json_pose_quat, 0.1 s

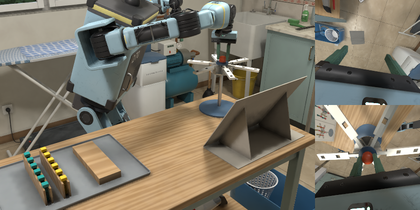R 488 94 274, 0 0 -100, -100 2 0, 31. L 162 539 238, 0 0 -100, -77 64 0, 110. Base. Camera 607 -1527 770, -24 87 -42, 97 26 0
{"right": {"position": [0.488, 0.094, 0.274], "rotation": [0.002, -0.699, 0.715, -0.001], "gripper": 0.031}, "left": {"position": [0.162, 0.539, 0.238], "rotation": [0.001, -0.423, 0.906, 0.000], "gripper": 0.110}, "base": [0.000, 0.000, 0.000]}

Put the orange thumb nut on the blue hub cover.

{"right": {"position": [0.488, 0.094, 0.273], "rotation": [0.001, -0.700, 0.714, 0.001], "gripper": 0.022}}
